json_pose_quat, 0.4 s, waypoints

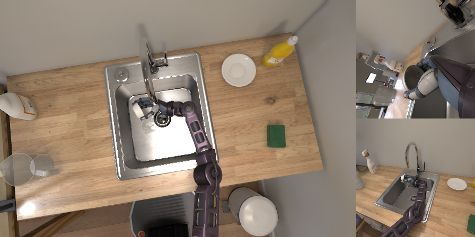R 639 -23 984, -35 93 12, 87 37 -32, 58, tips 12 4 105, 18 76 105, 3 74 105, -10 71 102, -23 71 91. Camera 477 -157 1890, 12 -2 -99, -16 -99 0
{"arm": {"position": [0.639, -0.023, 0.984], "rotation": [0.677, -0.460, -0.476, -0.320], "gripper": 0.058, "thumb": [0.012, 0.004, 0.105], "index": [0.018, 0.076, 0.105], "middle": [0.003, 0.074, 0.105], "ring": [-0.010, 0.071, 0.102], "little": [-0.023, 0.071, 0.091]}}

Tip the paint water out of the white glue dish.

{"arm": {"position": [0.629, -0.033, 0.943], "rotation": [0.584, -0.535, -0.544, -0.276], "gripper": 0.044, "thumb": [0.013, 0.015, 0.105], "index": [0.018, 0.071, 0.106], "middle": [0.004, 0.070, 0.105], "ring": [-0.010, 0.070, 0.102], "little": [-0.023, 0.072, 0.092]}}
